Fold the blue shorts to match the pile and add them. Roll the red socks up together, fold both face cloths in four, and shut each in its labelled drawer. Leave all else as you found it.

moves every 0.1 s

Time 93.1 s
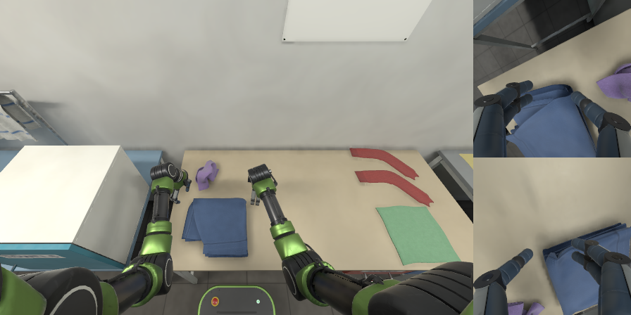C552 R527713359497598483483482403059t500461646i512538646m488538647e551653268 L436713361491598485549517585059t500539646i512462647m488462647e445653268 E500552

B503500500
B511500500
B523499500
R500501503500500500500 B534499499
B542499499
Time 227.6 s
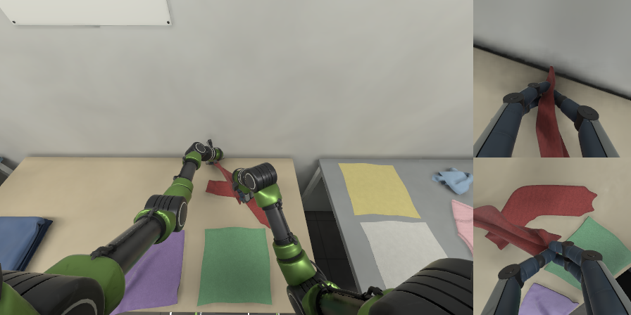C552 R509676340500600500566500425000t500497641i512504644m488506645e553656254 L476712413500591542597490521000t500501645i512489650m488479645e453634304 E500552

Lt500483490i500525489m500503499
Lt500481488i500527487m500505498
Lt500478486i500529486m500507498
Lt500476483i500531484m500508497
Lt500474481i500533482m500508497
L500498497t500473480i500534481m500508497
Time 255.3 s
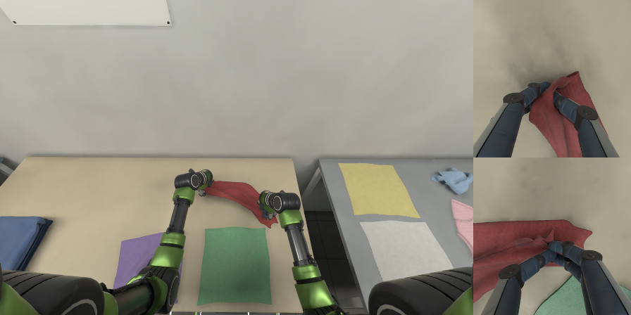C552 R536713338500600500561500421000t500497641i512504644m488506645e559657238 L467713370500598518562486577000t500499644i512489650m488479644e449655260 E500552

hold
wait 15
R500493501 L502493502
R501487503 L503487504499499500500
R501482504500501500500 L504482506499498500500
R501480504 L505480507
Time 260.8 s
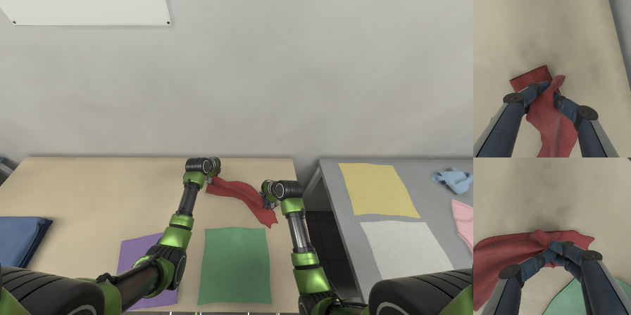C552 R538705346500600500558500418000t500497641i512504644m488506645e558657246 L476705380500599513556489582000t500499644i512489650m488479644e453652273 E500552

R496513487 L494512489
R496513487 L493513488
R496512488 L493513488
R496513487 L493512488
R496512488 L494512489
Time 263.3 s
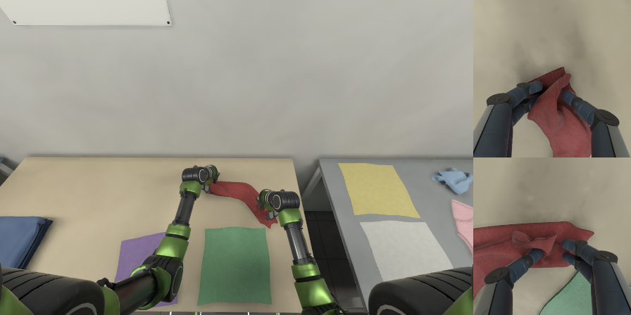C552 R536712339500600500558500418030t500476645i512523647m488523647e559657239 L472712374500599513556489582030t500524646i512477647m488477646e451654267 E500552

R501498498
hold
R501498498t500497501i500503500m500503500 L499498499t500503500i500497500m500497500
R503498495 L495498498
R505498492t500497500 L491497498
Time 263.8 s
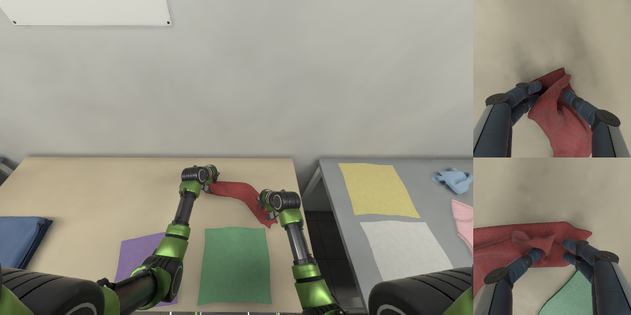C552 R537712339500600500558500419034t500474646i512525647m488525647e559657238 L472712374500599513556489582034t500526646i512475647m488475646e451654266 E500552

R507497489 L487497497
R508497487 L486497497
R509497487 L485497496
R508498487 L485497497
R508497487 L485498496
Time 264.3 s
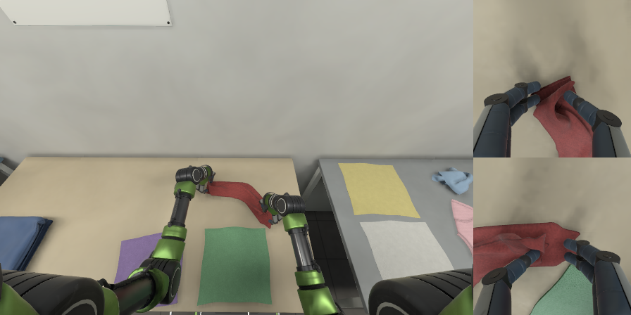C552 R540711334500600501558501419036t500473645i512526647m488526647e559657234 L466711373500599513556489582036t500527646i512474647m488474646e450654265 E500552

R508496487t500496500i500504500m500504500 L485496497t500504500i500496500m500496500
R508491488m500505500 L483490496500503500500t500505500m500495500
R507485489i500504500 L481482496499506501500i500496500
R507481489 L478477495498508501500
R506478490 L478474495498508501500
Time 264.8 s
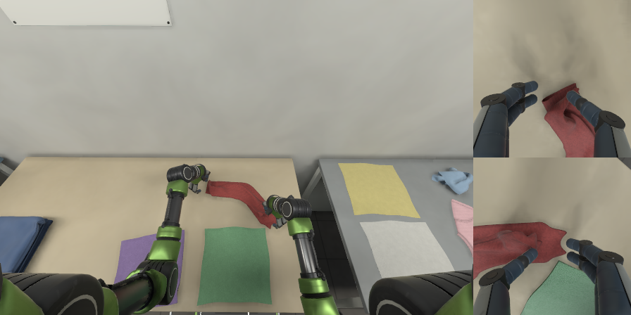C552 R543707330500600500558500419044t500469645i512530647m488530647e559656229 L459706372500599513560490579045t500532646i512470647m488470646e448655264 E500552

R506478490499500500500 L477473495498508501500
R506478490 L477473495498508501500
R506477490 L477473495498509501500
R505478491 L478474495498508501500
R504484494 L484480496498506501500
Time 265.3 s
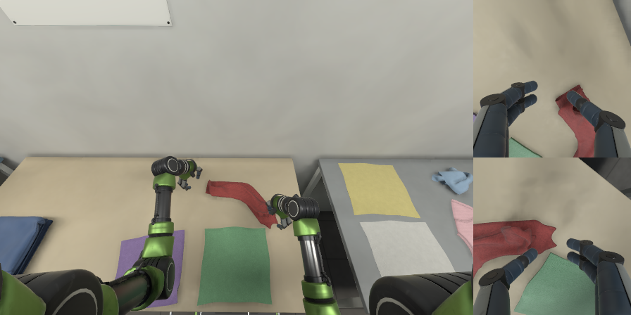C552 R545698326500600500558500419045t500469645i512531647m488531647e559656227 L450696370500599510569492572045t500532646i512469647m488469646e446654267 E500552

R502491496
hold
hold
hold
hold
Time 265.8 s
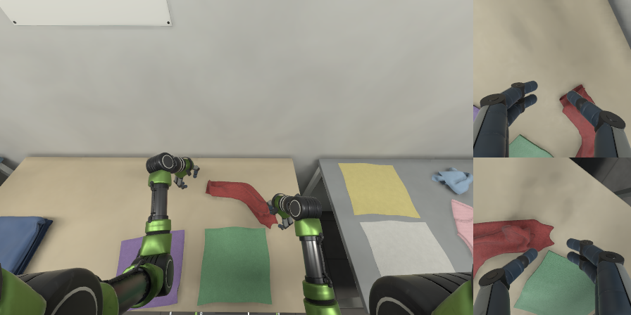C552 R546696325500600500558500419045t500469645i512531647m488531647e559656226 L448693370500600509571494570045t500532646i512469647m488469646e445654268 E500552

R497509503t500505500i500494500m500494500
R494518508500499499500
R491526512499499499500t500505500i500494500m500494500
R490528513t500505500i500494500m500494500
R492528509t500503499i500497499m500497499
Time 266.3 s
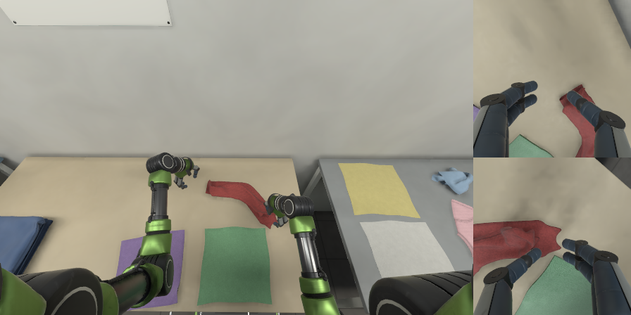C552 R543703329501600499559498419032t500475645i512524647m488524647e559656229 L448693370500600509571494570045t500532646i512469647m488469646e445654268 E500552

R495526505t500512496i500491497m500490497
R498525503t500503499i500497499m500497499
R499523501t500508498i500493498m500493498
R499516500t500496502i500503501m500503501
Rt500496502
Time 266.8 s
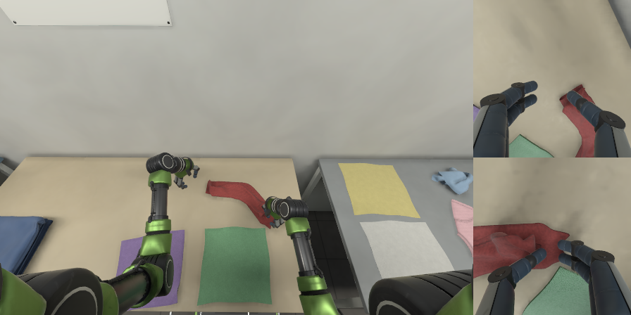C552 R542713330501600498559498419019t500481644i512518645m488518645e560656231 L448693370500600509571494570045t500532646i512469647m488469646e445654268 E500552

Ri500504502
R500501499m500502501
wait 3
R500500499
R500501499
R500502499
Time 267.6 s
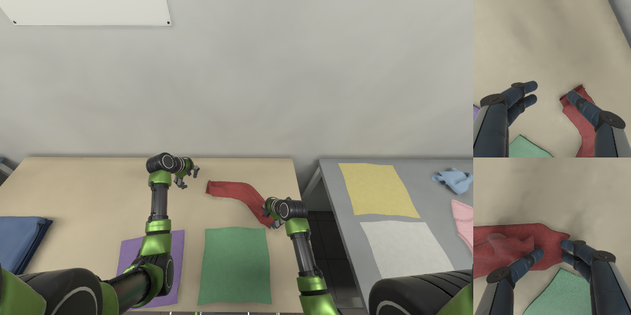C552 R542714330501600499559498419025t500478645i512521647m488521647e560656231 L448693370500600509571494570045t500532646i512469647m488469646e445654268 E500552

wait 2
R500501499
R500502499
Ri500499500
Rt500507498i500494498m500494498
Rt500514495i500488496m500488496
R501502499t500518493i500485495m500485495
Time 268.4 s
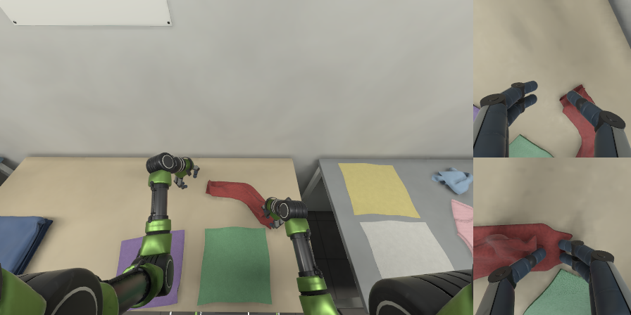C552 R542714331501600499559499419019t500482644i512518646m488518646e560656231 L448693370500600509571494570045t500532646i512469647m488469646e445654268 E500552

Rt500512495
R500501500t500489505i500508503m500508503
R500499499
hold
Rt500492503i500506502m500505502
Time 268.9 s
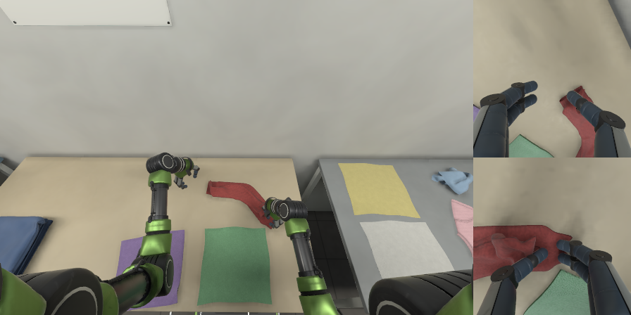C552 R542715330501600499559499419015t500484644i512516646m488517646e560656231 L448693370500600509571494570045t500532646i512469647m488469646e445654268 E500552

Rt500494502i500502501
hold
Rt500495501
Rt500499501i500499500m500499500
R500502499t500508498i500494498m500493498
Rt500515494i500488496m500488496
Rt500519491i500485494m500485494
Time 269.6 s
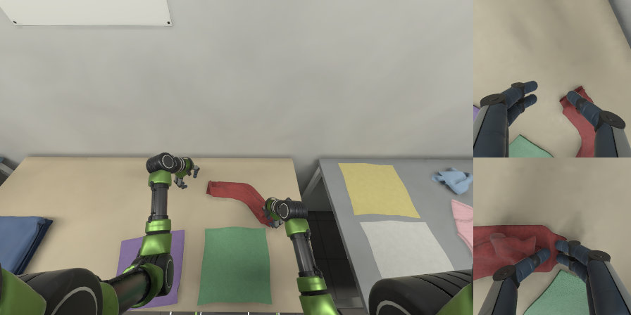C552 R542715330501600499559498419002t500492642i512510644m488510644e560656231 L448693370500600509571494570045t500532646i512469647m488469646e445654268 E500552

R500501499t500512495i500490497m500490497
R500501499t500502500i500497500m500497500
Rt500498502i500500501m500501501
R500501499t500497503i500501501m500502501
R500502499t500496503i500502502m500503502
Rt500496503i500503502
hold
Rt500496502
Rm500502501
R501502499t500495502i500503501m500503501
hold
Rt500499501i500500501m500500501
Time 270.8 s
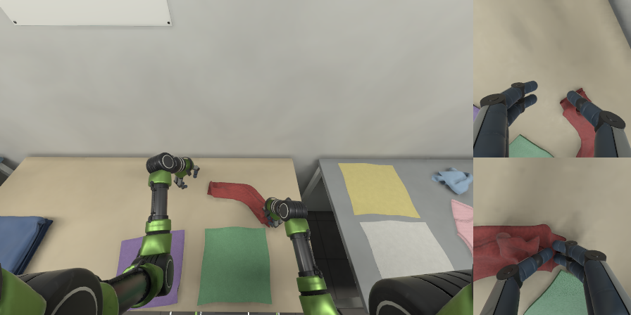C552 R542715331501600499559499419000t500492643i512509645m488509645e560656231 L448693370500600509571494570045t500532646i512469647m488469646e445654268 E500552

Rt500504499i500496499m500496499
Rt500508497i500493498m500493498
Rt500511494i500491496m500491496
Rt500518489i500484492m500485492
Rt500520487i500482491m500483491
Rt500518489
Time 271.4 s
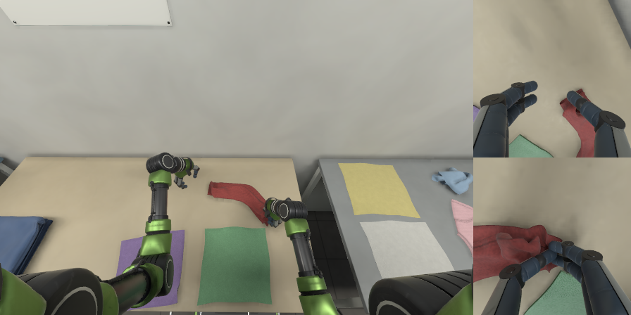C552 R542715330501600499559498419000t500499640i512503643m488503643e560656231 L448693370500600509571494570045t500532646i512469647m488469646e445654268 E500552

hold
R500500499
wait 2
R500497499499500499500
R500495500498500498500
R499492500497500498500
R499491500497501498500
R499491500497501498500m500485493
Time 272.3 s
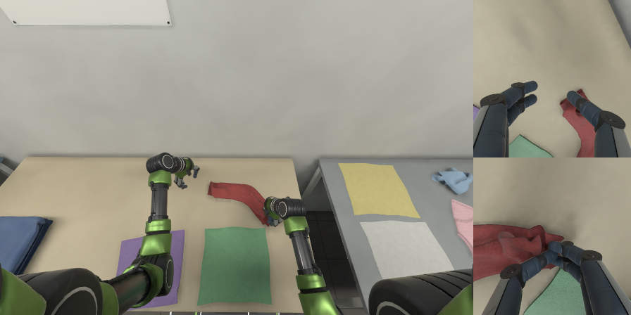C552 R542714330503600496558495419000t500500640i512503643m488503643e560657232 L448693370500600509571494570045t500532646i512469647m488469646e445654268 E500552

R499491501496500497500
R498489502492500494500
R497488504488500492500i500485492
R496487505485500489500t500517490
R496487505485500489500
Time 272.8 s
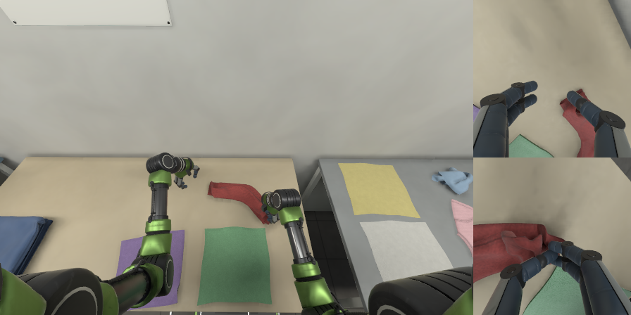C552 R541710331509599487557484420000t500500640i512503643m488502643e559657241 L448693370500600509571494570045t500532646i512469647m488469646e445654268 E500552

R497489503489500492500
Ri500484492m500485492
Rt500517489
R500498500499500499500
hold
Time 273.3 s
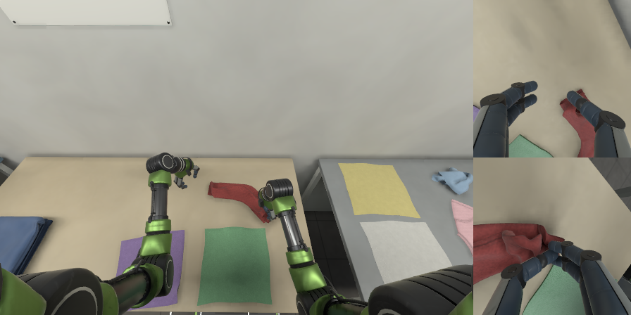C552 R541707332518595475556469423000t500500640i512503644m488502643e557657248 L448693370500600509571494570045t500532646i512469647m488469646e445654268 E500552

hold
R500500499
R500500499499500500500
R498497503494500496500
R495494508489500492500
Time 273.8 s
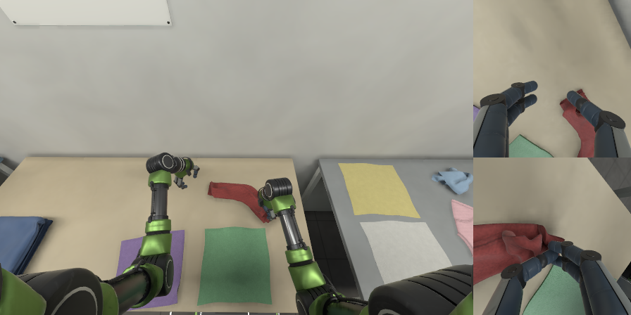C552 R540707332519594473555467423000t500501640i512502643m488502643e557657249 L448693370500600509571494570045t500532646i512469647m488469646e445654268 E500552

R492491513484500488500m500485492
R490491515482500487500
R489493515482500487500
R491496511487500490500
hold
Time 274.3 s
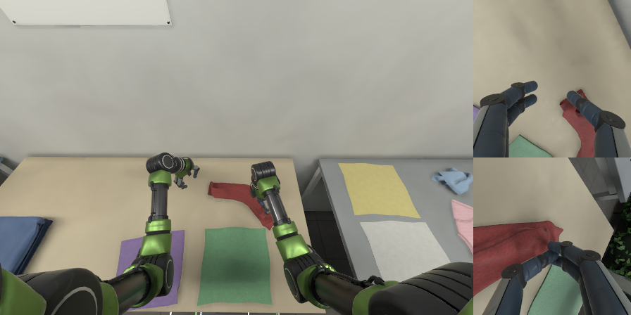C552 R538704337532583454549444433000t500501640i512502643m488502643e551653268 L448693370500600509571494570045t500532646i512469647m488469646e445654267 E500552

hold
Rt500516490
Rt500511494i500490495m500490495
Rt500505498i500495498m500495498
R501500499502500501500t500502499i500498499m500498499
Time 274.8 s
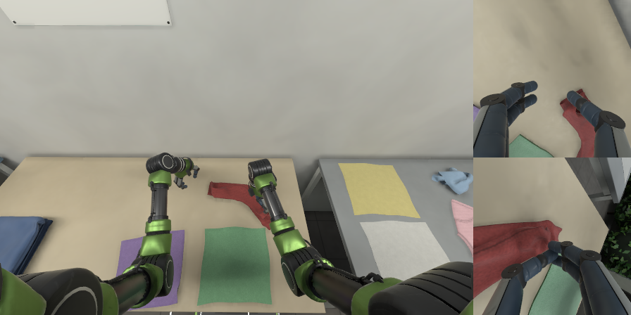C552 R537704338535580451547440435000t500500641i512503644m488503644e550652271 L448693369500600509571494570045t500532646i512469647m488469646e445654267 E500552

R502499496507500505500t500489502i500510502m500510502
R503499492513500509500t500471504i500522503m500522503
R505498489517500513500t500465505i500535503m500536503
R505498488519500514500t500469502
R505498488519500514500t500483500i500518499
